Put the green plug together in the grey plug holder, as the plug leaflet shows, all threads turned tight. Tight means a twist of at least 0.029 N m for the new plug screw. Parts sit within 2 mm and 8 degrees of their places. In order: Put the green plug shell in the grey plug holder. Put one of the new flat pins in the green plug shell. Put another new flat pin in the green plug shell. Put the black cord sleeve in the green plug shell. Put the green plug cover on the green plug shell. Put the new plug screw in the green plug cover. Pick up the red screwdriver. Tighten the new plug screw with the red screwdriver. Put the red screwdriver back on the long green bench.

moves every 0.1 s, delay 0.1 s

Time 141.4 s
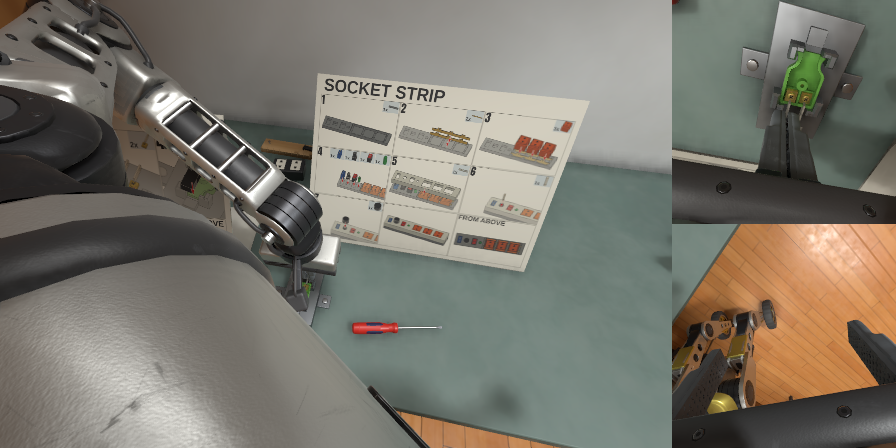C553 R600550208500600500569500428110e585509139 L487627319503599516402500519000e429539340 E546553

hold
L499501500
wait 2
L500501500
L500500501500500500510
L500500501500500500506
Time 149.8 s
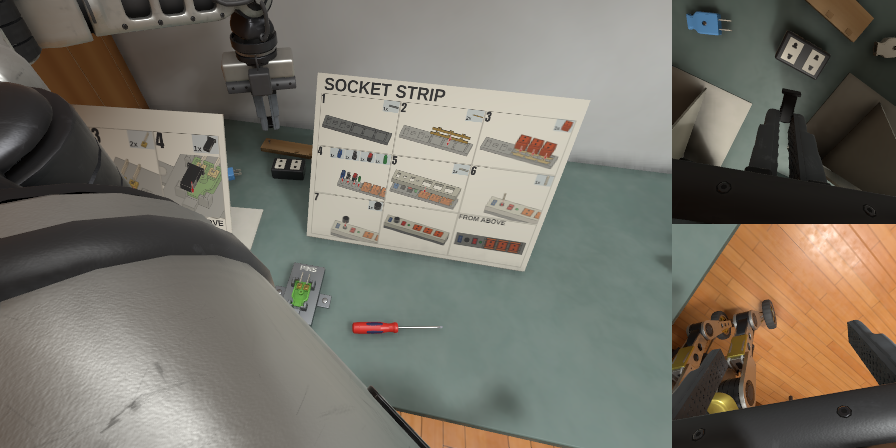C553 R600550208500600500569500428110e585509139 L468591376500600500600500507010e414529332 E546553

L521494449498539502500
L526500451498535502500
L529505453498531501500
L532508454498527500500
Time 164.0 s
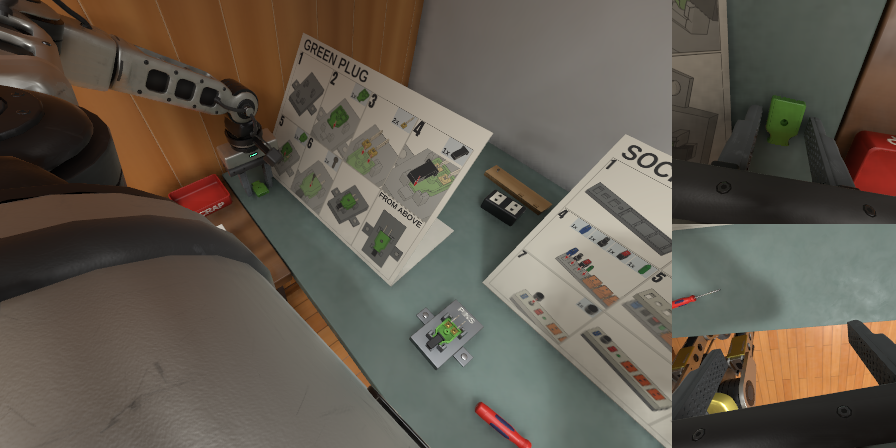C553 R600550208500600500569500428110e585509139 L455632377500600500416500445040e417533334 E546553

hold
L500500500500500500482
hold
hold
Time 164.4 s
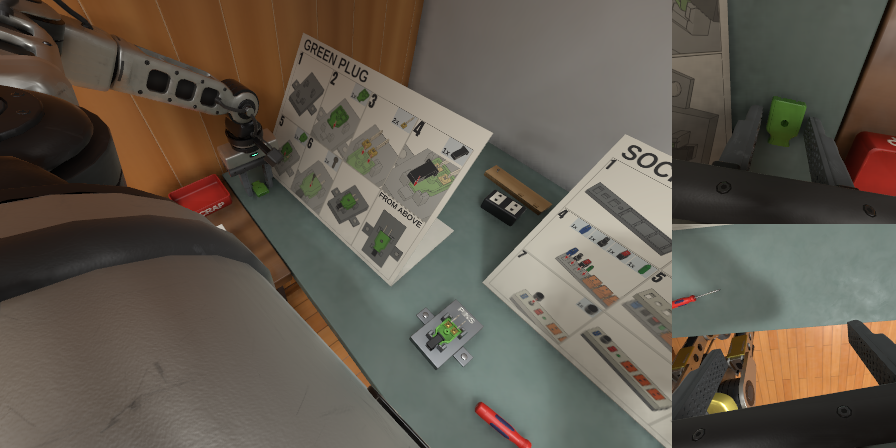C553 R600550208500600500569500428110e585509139 L455632377500600500417500445027e418533334 E546553

hold
L500499500500500500493
L500492500
L500484500
L500479500
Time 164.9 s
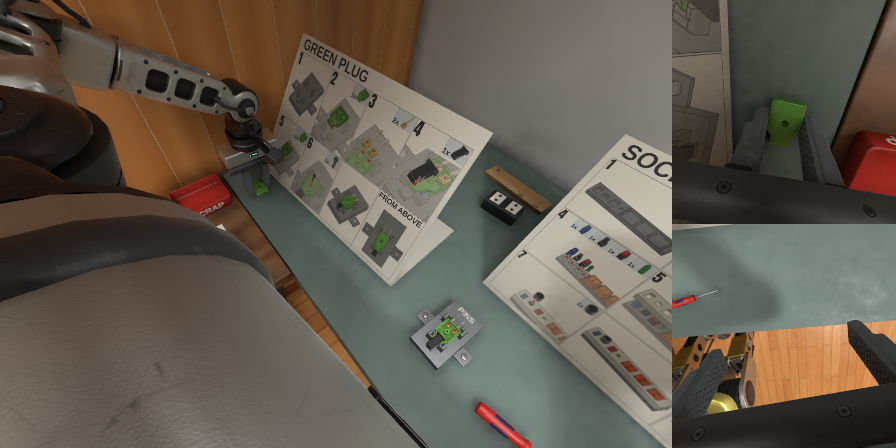C553 R600550208500600500569500428110e585509139 L455631377500600500417500445028e417533334 E546553

L500480500
L500488500
hold
hold
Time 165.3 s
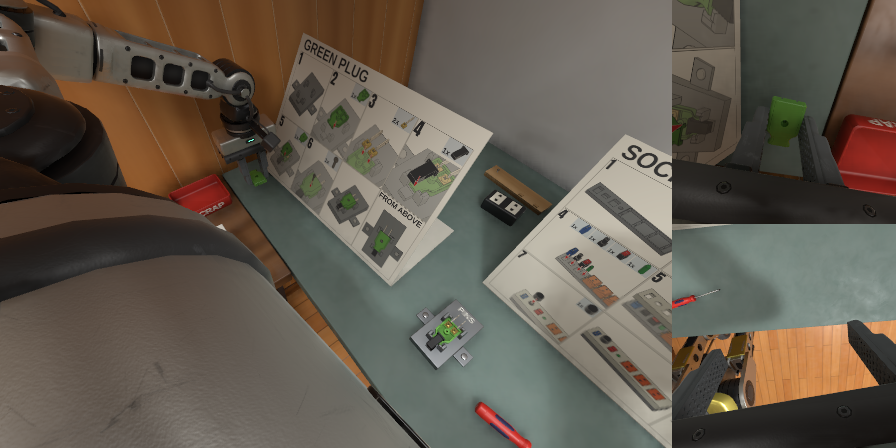C553 R600550208500600500569500428110e585509139 L455624377500600500417500445028e414531332 E546553

L500489500
L502478498500499500500
L513475488500493500500
L525481477500487500500
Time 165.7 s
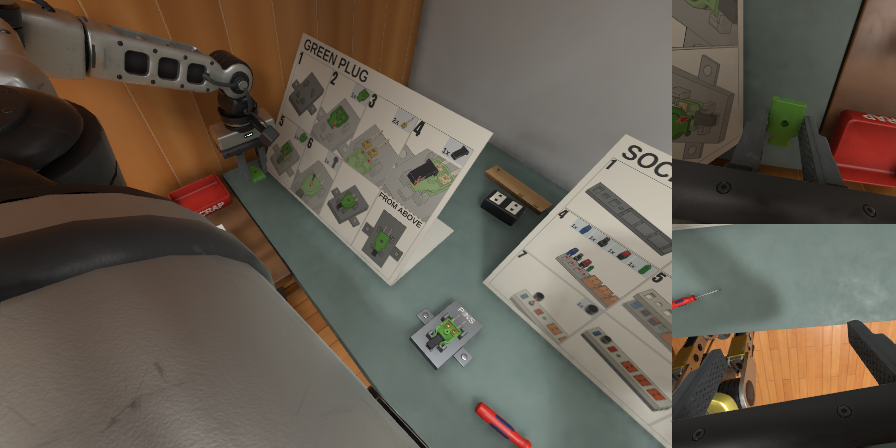C553 R600550208500600500569500428110e585509139 L455619377500600500417500444028e412530330 E546553

L533489469500483500500
L537496465500481500500
L538500463499480500500
L538501464500480500500
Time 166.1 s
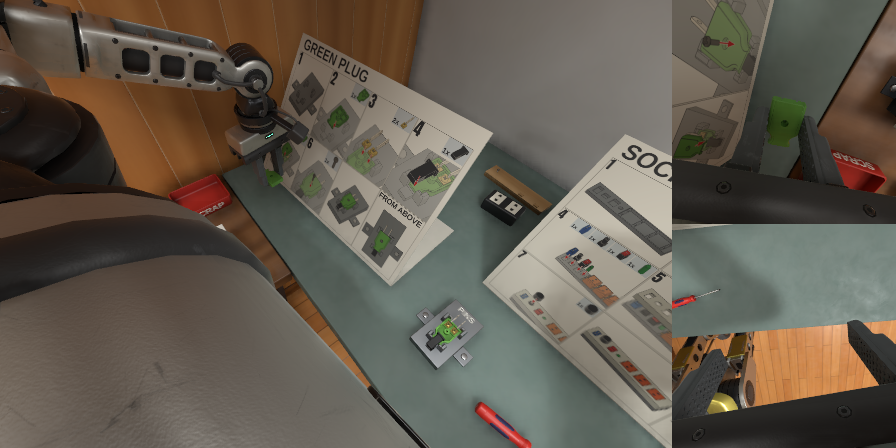C553 R600550208500600500569500428110e585509139 L468613364500600501432500427028e412530330 E546553

L538501464500480500500
L538500463500479500500
L538500463500479500500
L539500464500480499500e530505518
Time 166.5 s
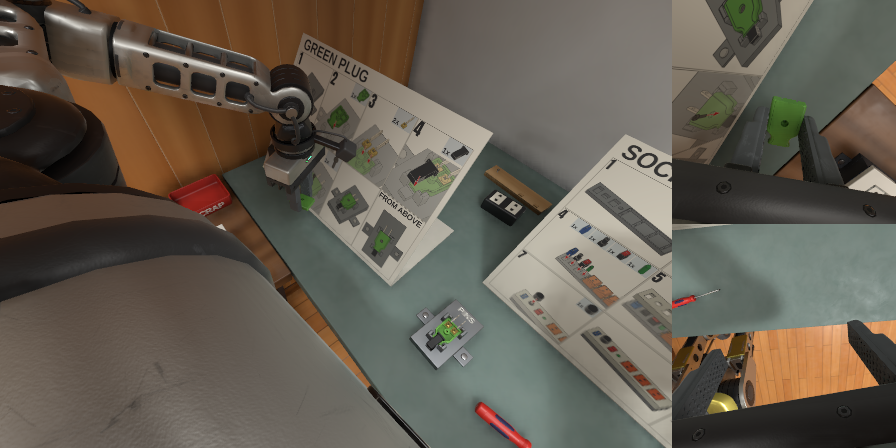C553 R600550208500600500569500428110e585509139 L484614349500600500456500410028e419532335 E546553

L538500464500480499500e535505518
L538500464500479500500e539506518
L538500463500479500500
L539500464500479500500
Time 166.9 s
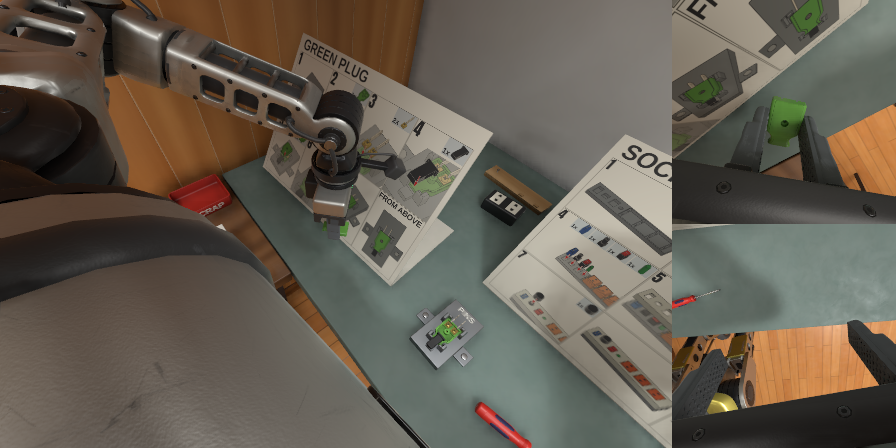C553 R600550208500600500569500428110e585509139 L501614333500600501485501401028e434534343 E546553

L538500463500480500500
L538500464500480500500
L538500464500479499500e552511502
L538500464500479499500
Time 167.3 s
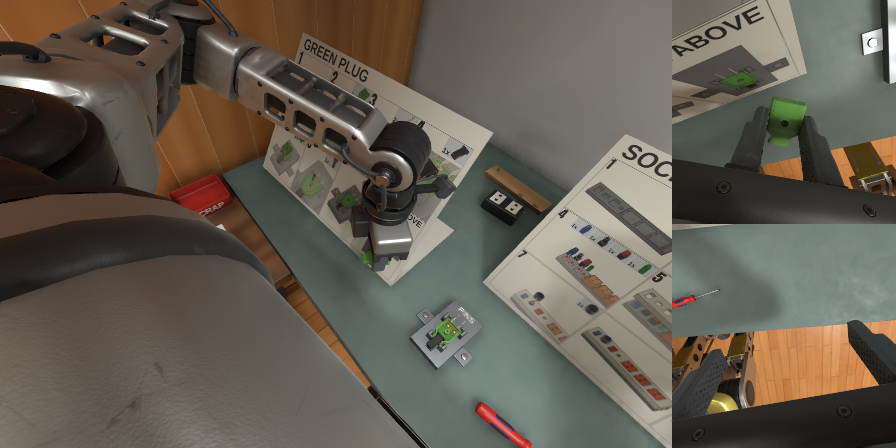C553 R600550208500600500569500428110e585509139 L517614317499600501514501401028e455540347 E546553

L538500464500479499500
L538500463499480500500
L537502465500481500500
L533505469500483500500
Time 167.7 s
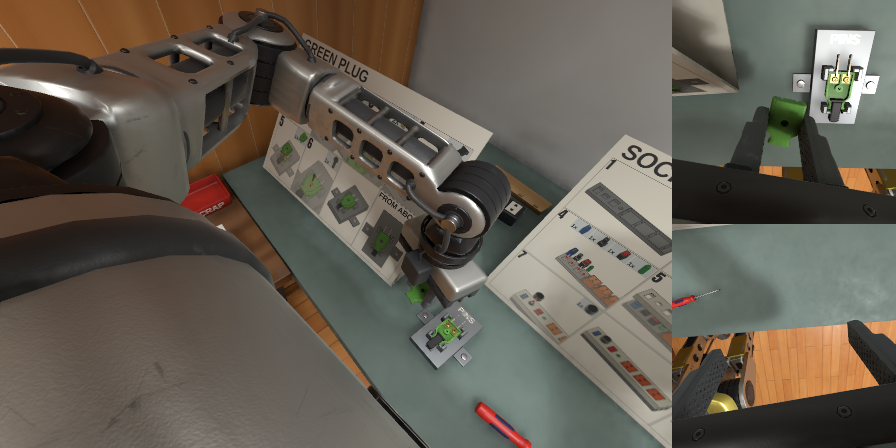C553 R600550208500600500569500428110e585509139 L533614301500600500543500410028e477546345 E546553

L520513480500489499500
L507518492500495499500
L501514499
hold
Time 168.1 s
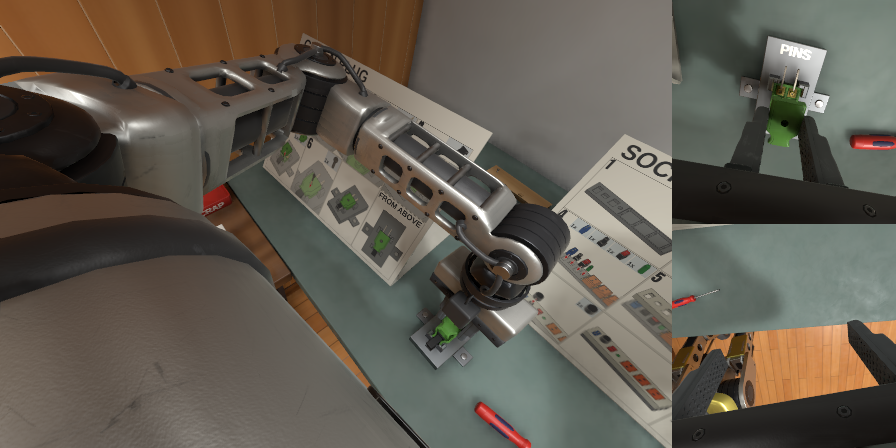C553 R600550208500600500569500428110e585509139 L542619292500600500558500419028e489551339 E546553

hold
hold
L499508501
L499515501500501500500e500503499
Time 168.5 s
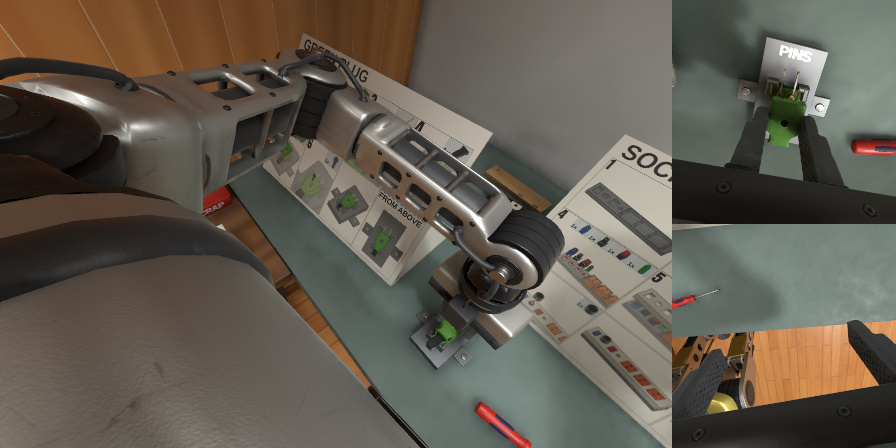C553 R600550208500600500569500428110e585509139 L543620292500600500558500419028e489552339 E546553

L499516500
L501512500
L501508499
hold
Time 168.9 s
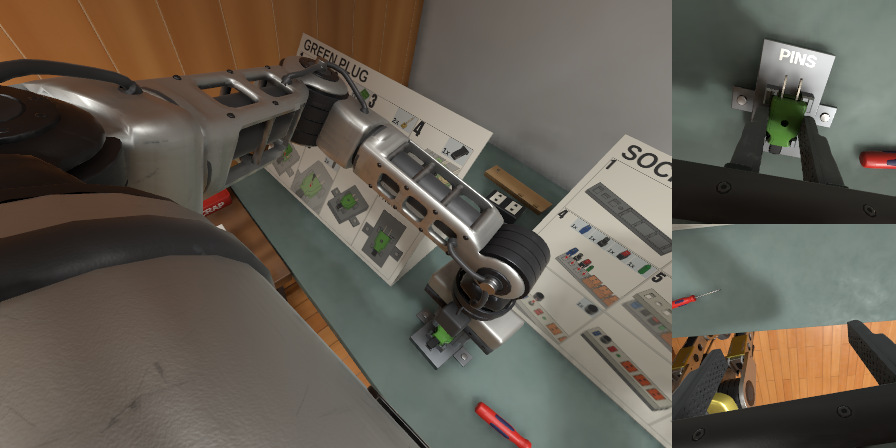C553 R600550208500600500569500428110e585509139 L542626292500600500558500418028e489554338 E546553

hold
L499503500
L499503501
L498503502
hold
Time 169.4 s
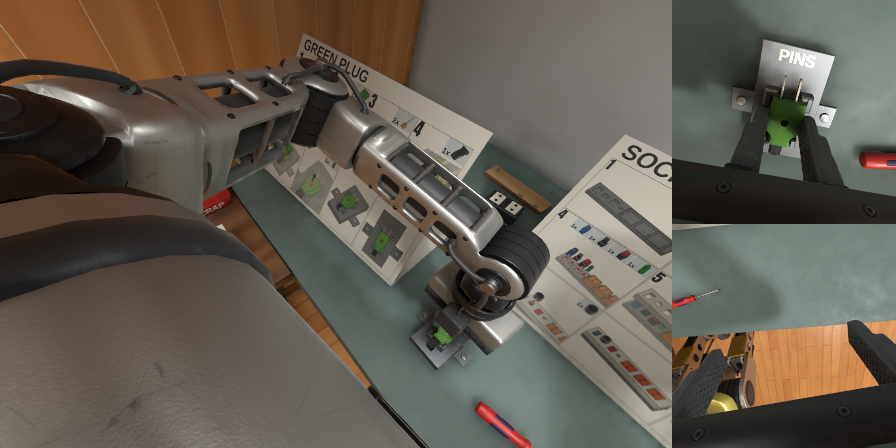C553 R600550208500600500569500428110e585509139 L543626292500600500558500418028e489554338 E546553

L500504500
hold
hold
hold
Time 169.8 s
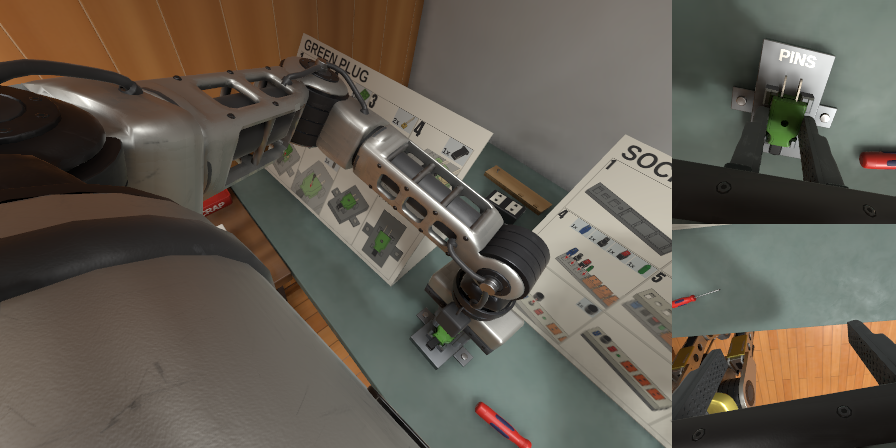C553 R600550208500600500569500428110e585509139 L543626292500600500558500418028e489554338 E546553

L499500500
L499496500
L500491500
L500488500
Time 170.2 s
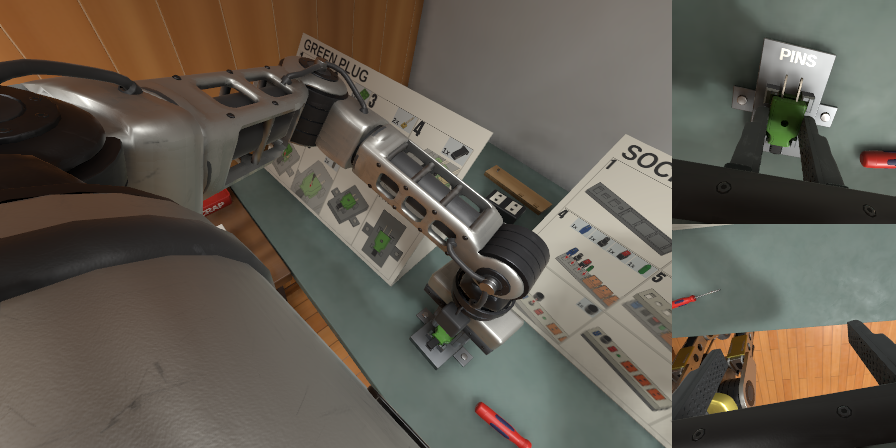C553 R600550208500600500569500428110e585509139 L542625292500600500558500418028e489554338 E546553

L500492500
hold
L500499500
hold
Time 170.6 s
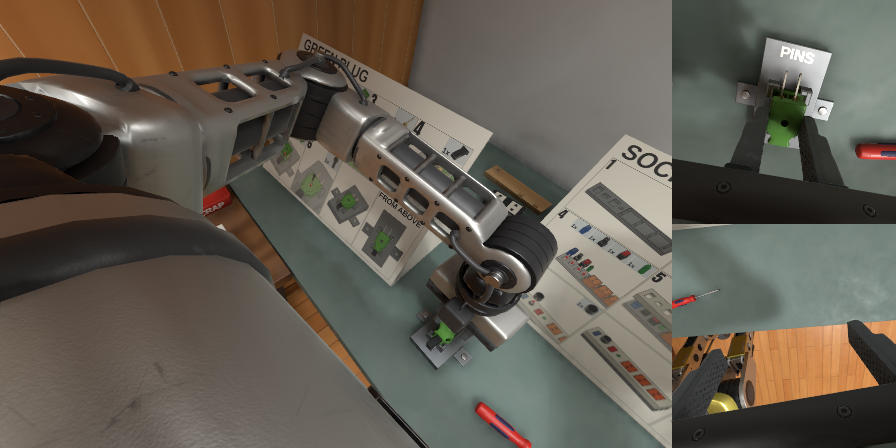C553 R600550208500600500569500428110e585509139 L542622292500600500558500418028e489552339 E546553

L500501500
L500505500
L500509500
L500510500
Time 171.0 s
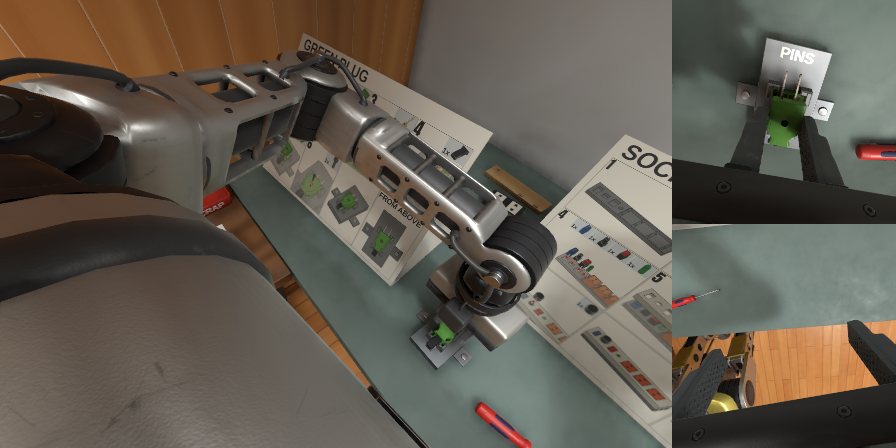C553 R600550208500600500569500428110e585509139 L542623292500600500558500418028e489553338 E546553

L500509501
L499505502
L498502502
L499503501
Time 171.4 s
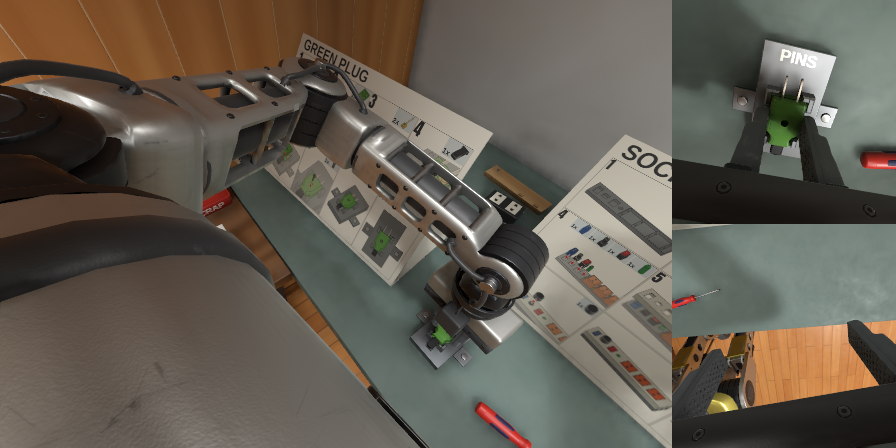C553 R600550208500600500569500428110e585509139 L542626293500600500558500418028e489554338 E546553

L500503499
L501503498
L502503497
L501503499
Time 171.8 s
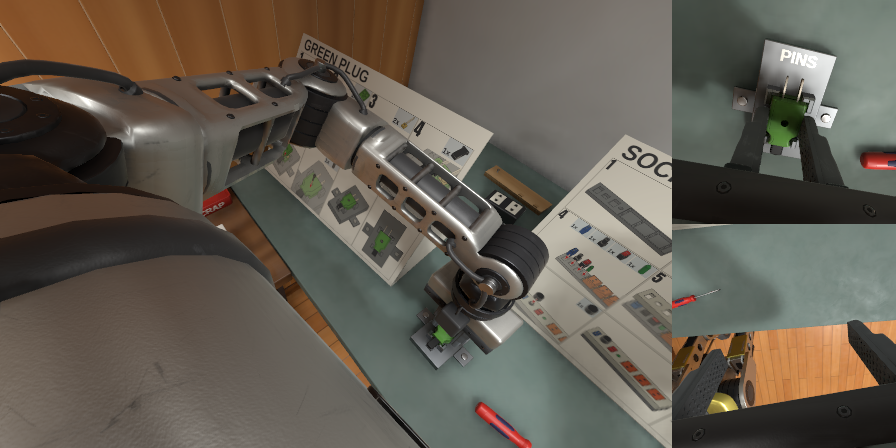C553 R600550208500600500569500428110e585509139 L543626292500600500558500418028e489554338 E546553

L499504500
L499504501
hold
hold
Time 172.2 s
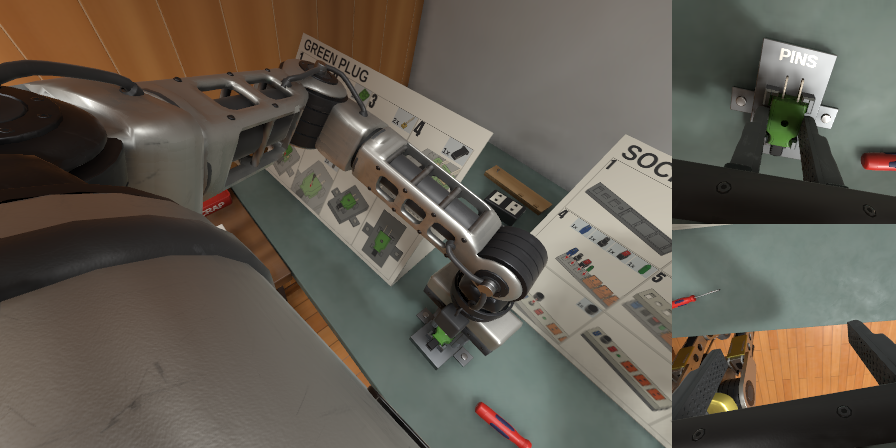C553 R600550208500600500569500428110e585509139 L542627292500600500558500418028e489555338 E546553

hold
L500500500
L500500500500500500510
hold
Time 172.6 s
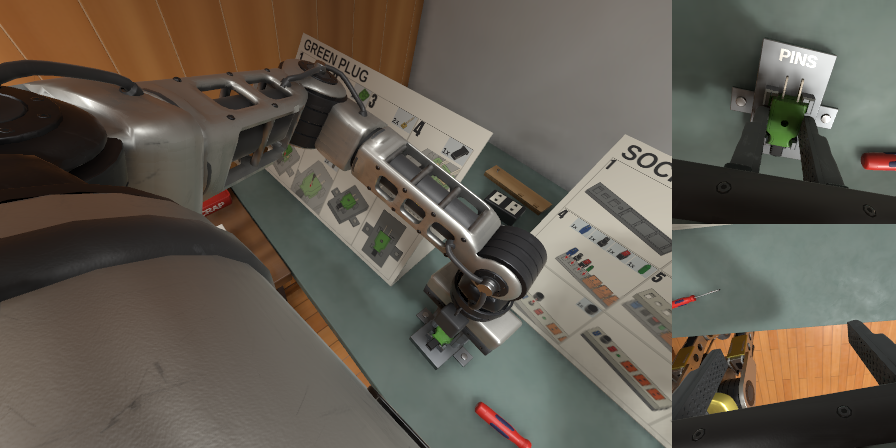C553 R600550208500600500569500428110e585509139 L542627292500600500558500418028e489555338 E546553

hold
hold
L500499500
L500497500
L500495500
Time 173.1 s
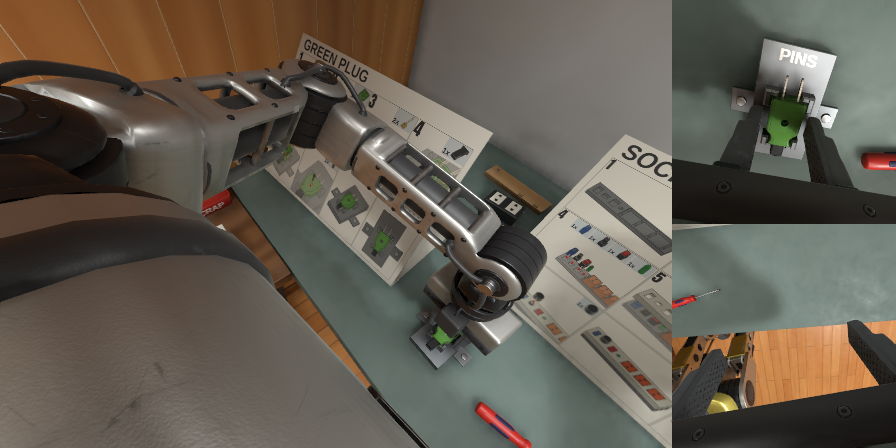C553 R600550208500600500569500428110e585509139 L542627292500600500557500418038e489555338 E546553

L500494500
L500493500
L500486500
L498478501500498500495
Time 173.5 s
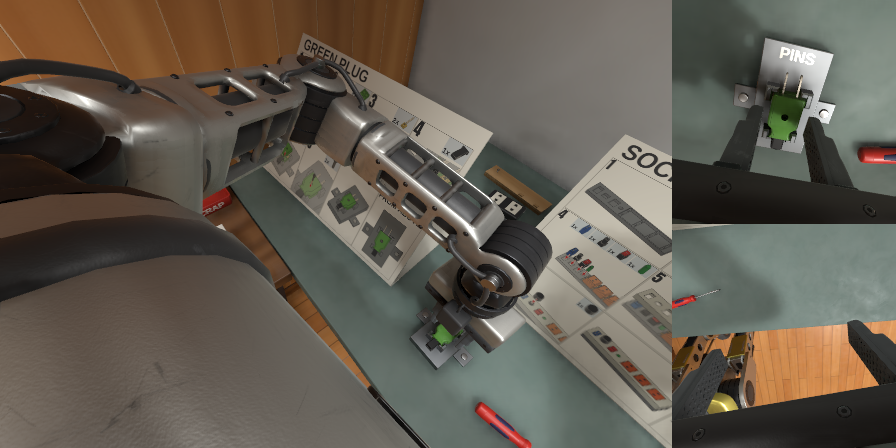C553 R600550208500600500569500428110e585509139 L542624292500600500557500418038e489554338 E546553

L490473506500489500500
L479473511500477500494
L469478516500466500500e466489514
L463485518500460500493
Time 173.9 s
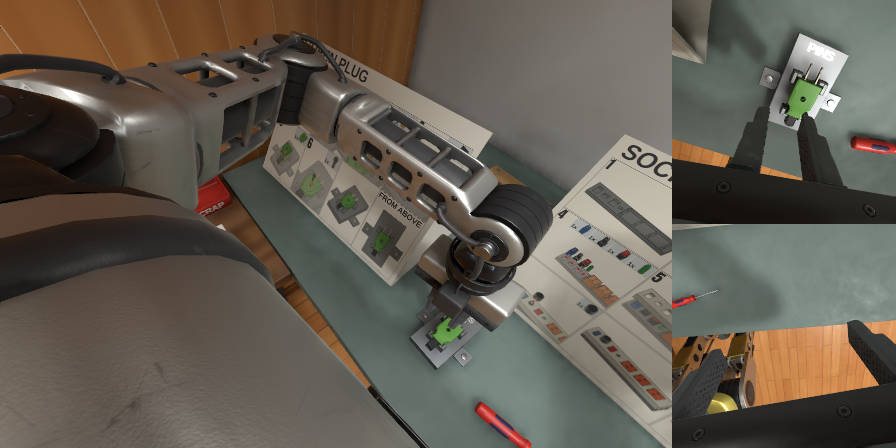C553 R600550208500600500569500428110e585509139 L536612296501600500575499434027e484549342 E546553

L461490520500458501500
L460491520500457501496
L460490520500457500500
L461490519500457500500
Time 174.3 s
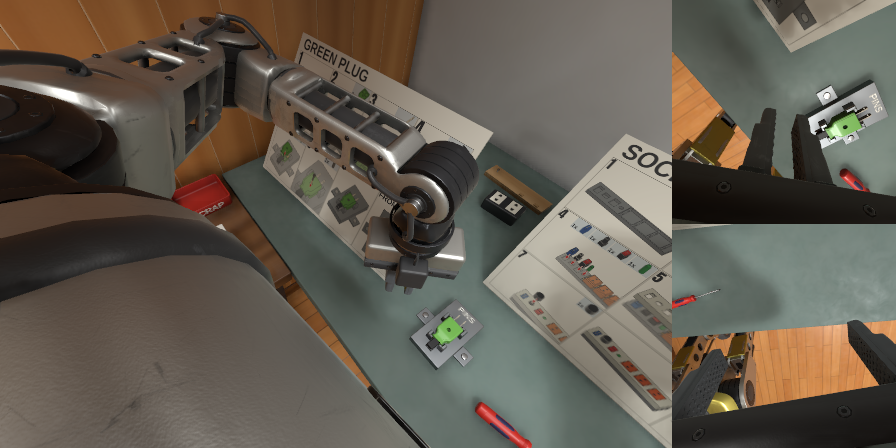C553 R600550208500600500569500428110e585509139 L519607304501600500600499490016e464546346 E546553

L462490519500459501500
L465491518500462501500e454485493
L472493514500469501500e463485493
L480495509500478500500
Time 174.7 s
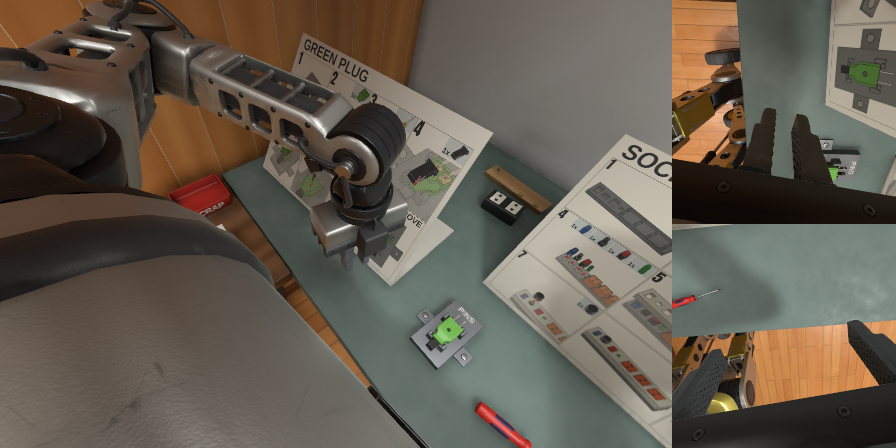C553 R600550208500600500569500428110e585509139 L504603312500600500588500547016e442542345 E546553

L490498505500489500500
hold
hold
hold
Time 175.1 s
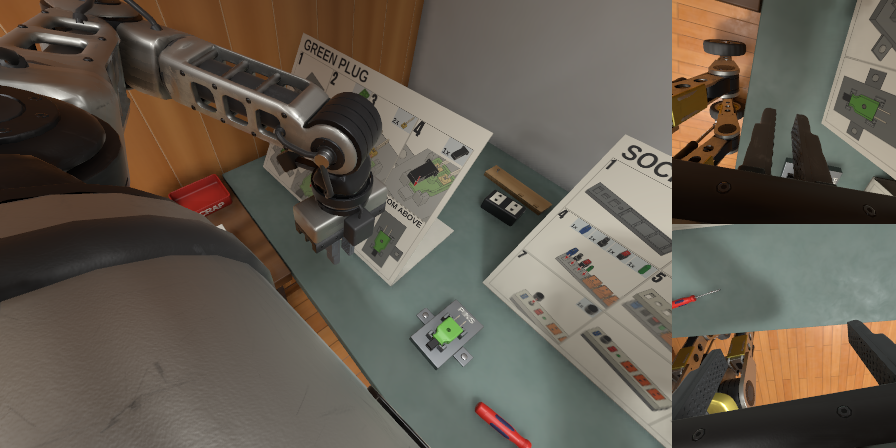C553 R600550208500600500569500428110e585509139 L500602314500600500580500560016e434539343 E546553

hold
B500500494
B500500484
B500500472
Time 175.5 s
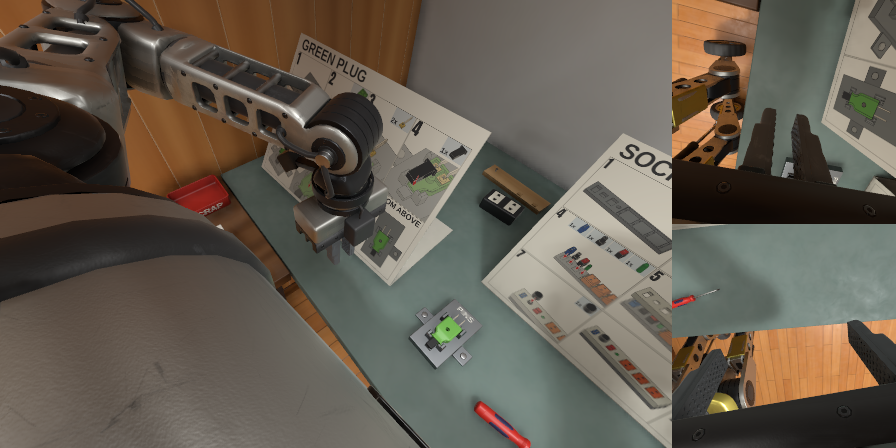C553 R600550208500600500569500428110e585509140 L500603314500600500581500559016e434539342 E546553

R500500499 B500500460
L501499500 B500500450
R500500499 B500500441
B500500434
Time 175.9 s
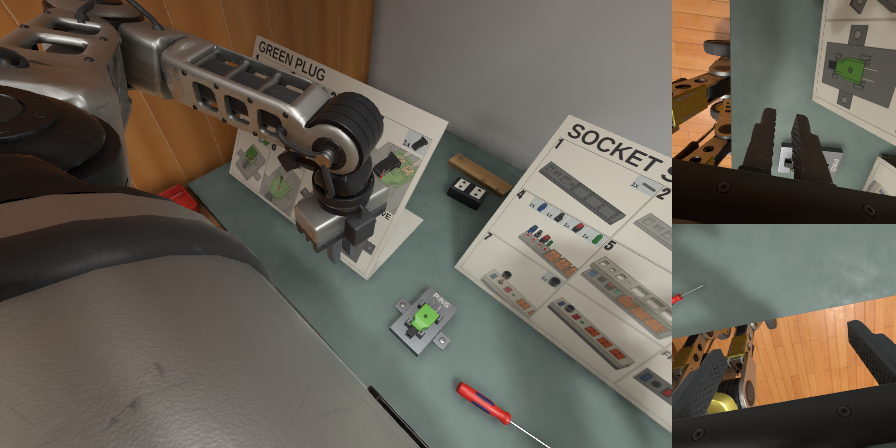C553 R600550208500600500569500428110e587509141 L500602314500600500581500559016e432539342 E546553

B500500428
B500500424
B500500421
R500500499 B500500421
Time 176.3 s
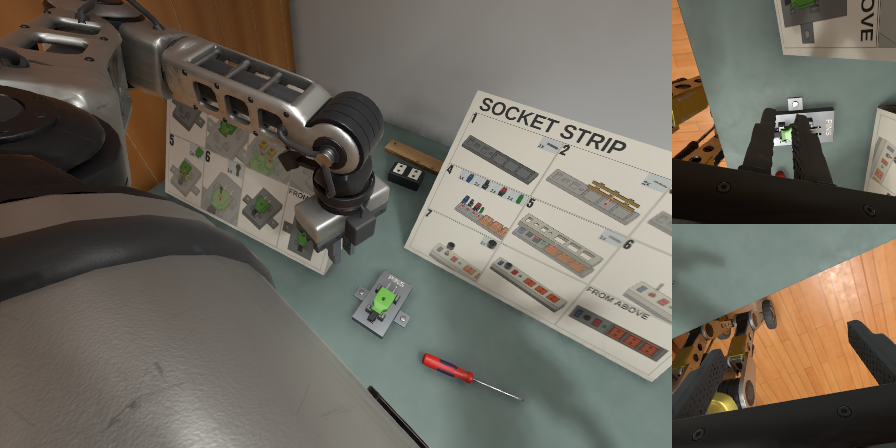C553 R600550208500600500569500428110e587509142 L500602314500600500581500559016e431539341 E546553

B500500422
B500500425
B500500429
B500500436
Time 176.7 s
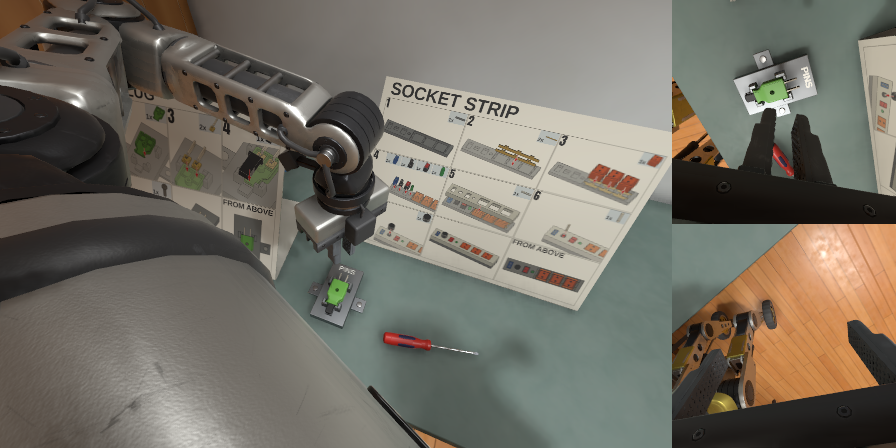C553 R600550208500600500569500428110e587509141 L500602314500600500581500559016e432539341 E546553

B500500444
R500500501 B500500453
B500500463
B500500475
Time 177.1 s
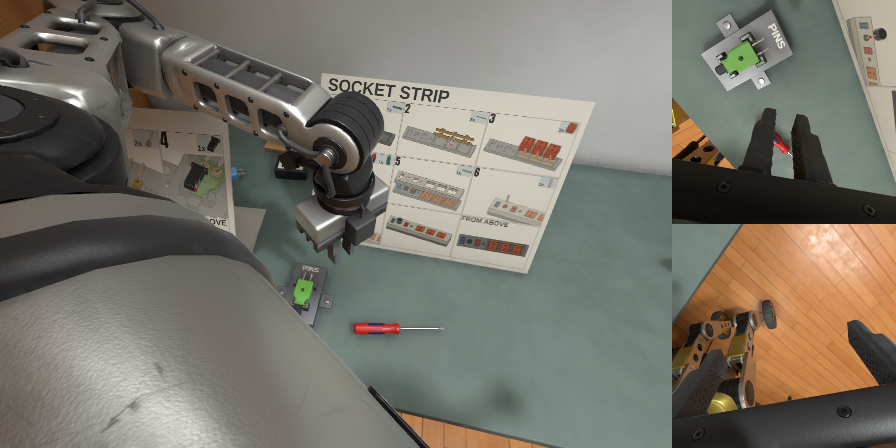C553 R600550208500600500569500428110e586509140 L500602314500600500581500559016e433539342 E546553

B500500487
R500500501 L499501500
hold
L499500500
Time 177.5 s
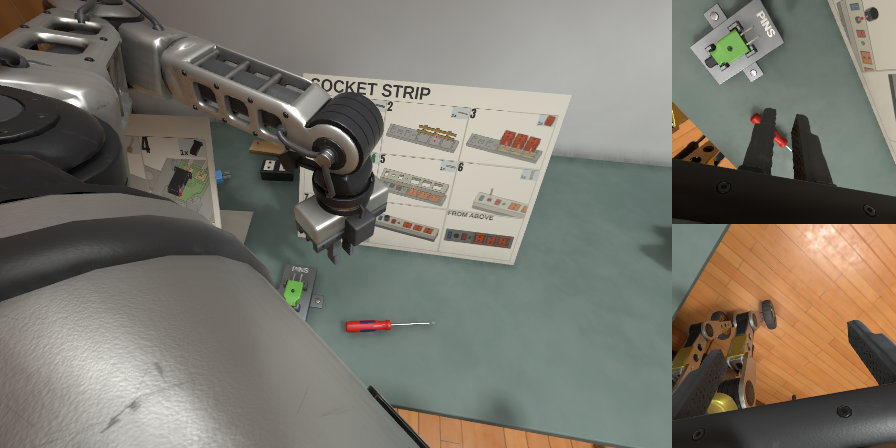C553 R600550208500600500569500428110e585509139 L500603314500600500581500559016e435539343 E546553

hold
hold
hold
L495496510
L489491521
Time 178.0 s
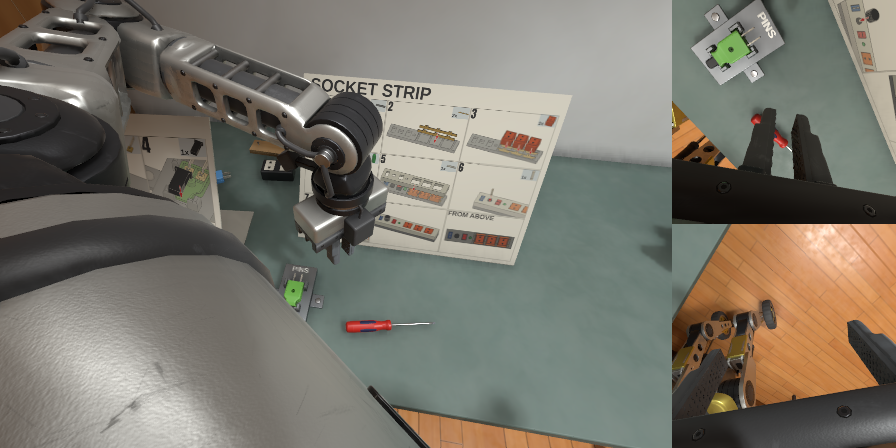C553 R600550208500600500569500428110e585509139 L500602314500600500581500559016e434539343 E546553

L483487532
L478484539501500500500
L476482542
L475482543500500500500
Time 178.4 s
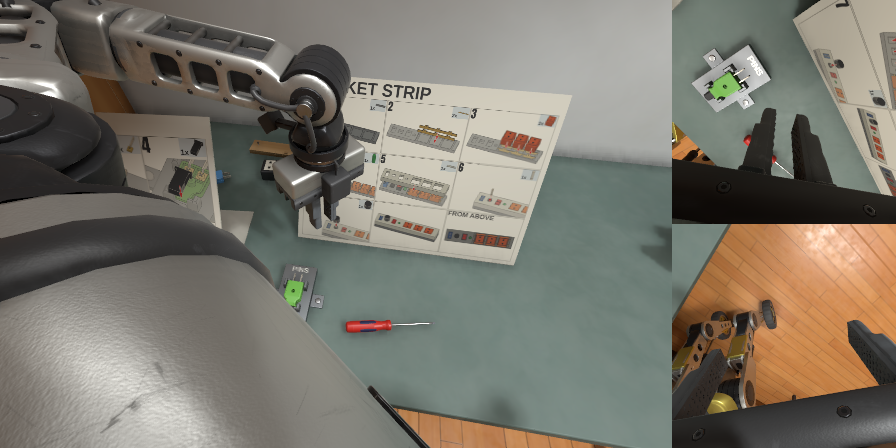C553 R600550208500600500569500428110e585509139 L492596329500600501581499559016e423533338 E546553

L474482543
L472482542500500501500
L470483541
L468484541501500501500
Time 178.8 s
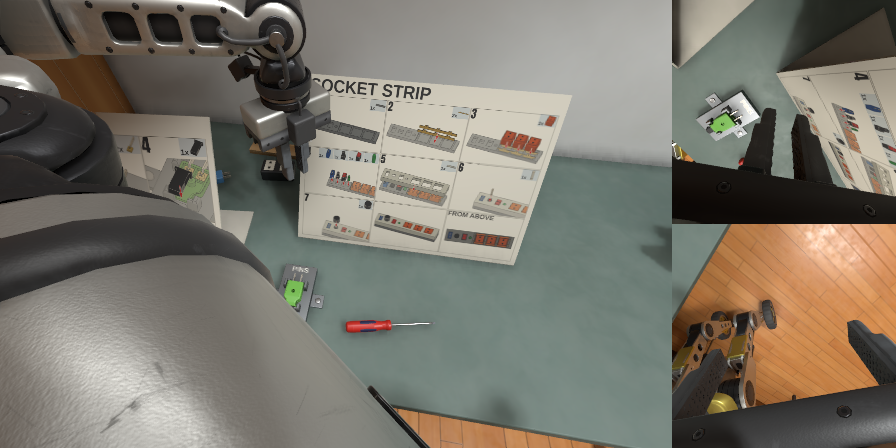C553 R600550208500600500569500428110e585509139 L481588347500600501581500559016e412528330 E546553

L466488541501500502500
L467494541502500502500
L470505543
L473515544502500502500
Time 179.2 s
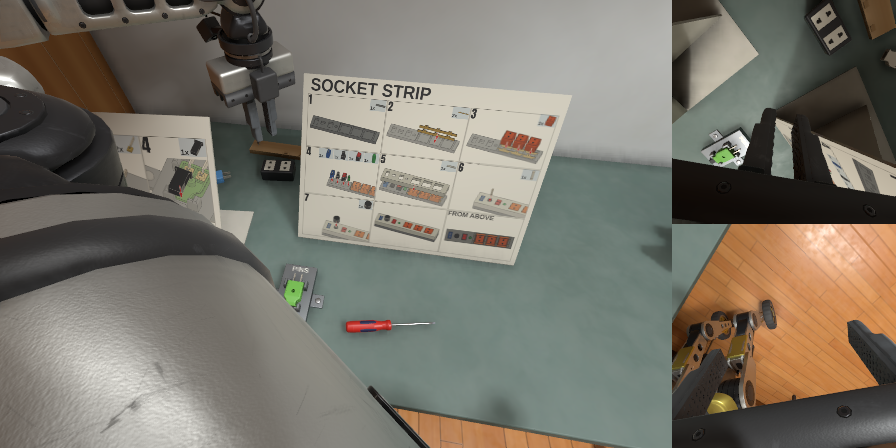C553 R600550208500600500569500428110e585509139 L467584365498600502581500559016e407526326 E546553

L477523543503500502500
L481529541503500502500
L484532541
L486533541502500502500
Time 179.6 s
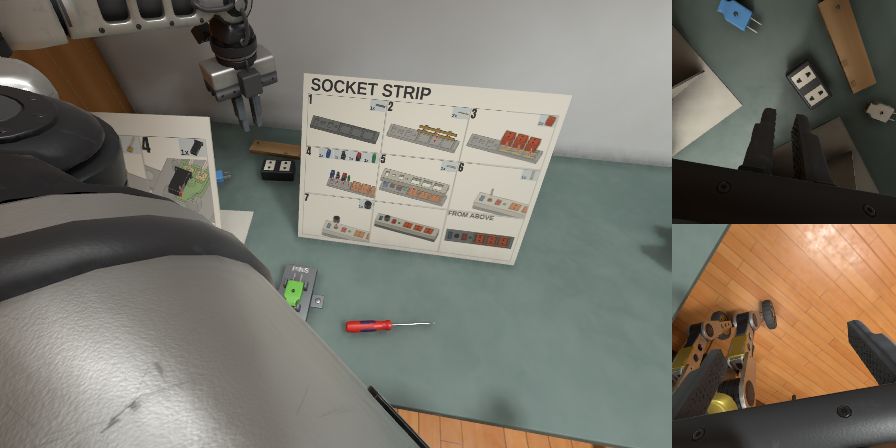C553 R600550208500600500569500428110e585509139 L457595383496600505580501559016e410527328 E546553

L488535541503500502500
L490535540
L493535539503501501500e531514520
L495533537503501501500
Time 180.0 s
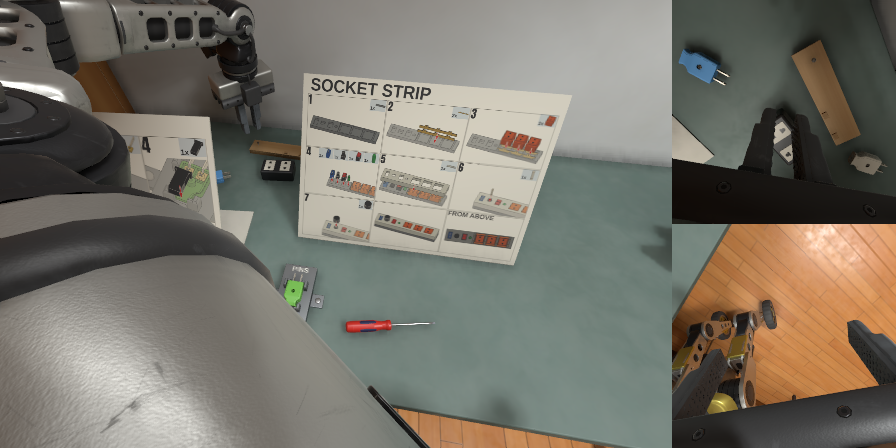C553 R600550208500600500569500428110e585509139 L452609401494600507580501560016e419533336 E546553

L497525530503500501500
L497519520
L500510511
L501504504
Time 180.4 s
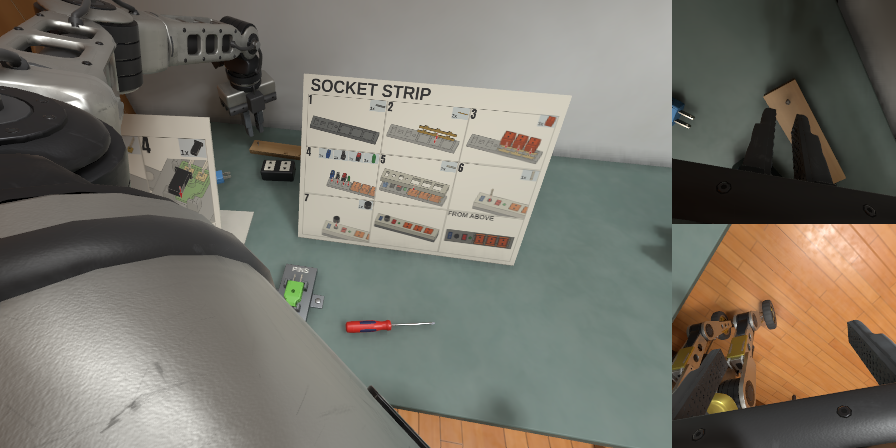C553 R600551208500600500569500428110e585509139 L450619412493599509581500559016e432539342 E546553

hold
hold
L500507500
L500513501
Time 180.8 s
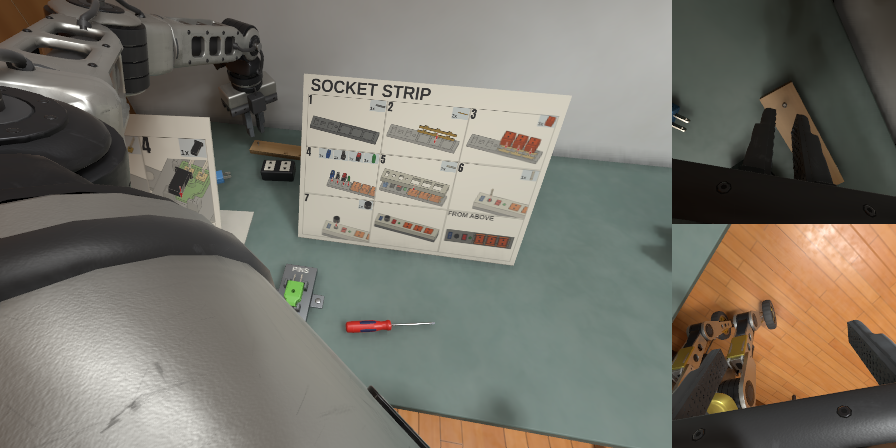C553 R600551208500600500569500428110e585509139 L450620412493599510581500559016e434540342 E546553

L501516501
L501515500
L500513500
L500510500
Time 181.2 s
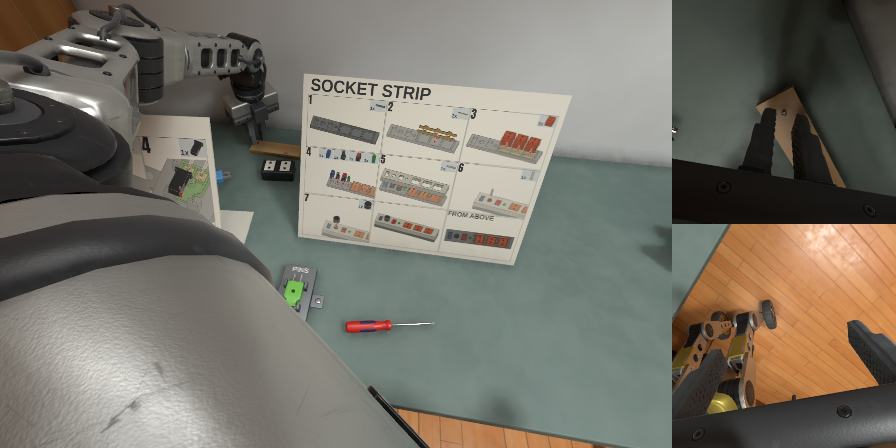C553 R600551208500600500569500428110e585509139 L450626413493599509580500559016e437543343 E546553

L500506500
hold
hold
L501500500501500500484
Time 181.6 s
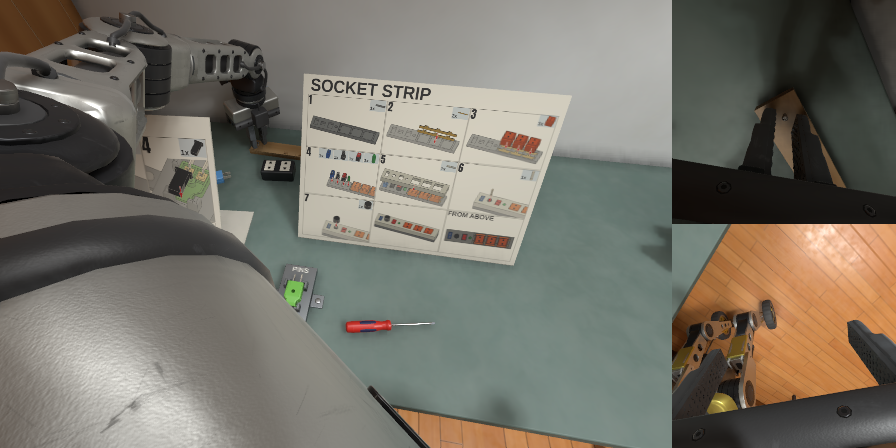C553 R600551208500600500569500428110e585509139 L450628413493599510581500559016e438545343 E546553

hold
hold
L499500500
L499498500
L499491500
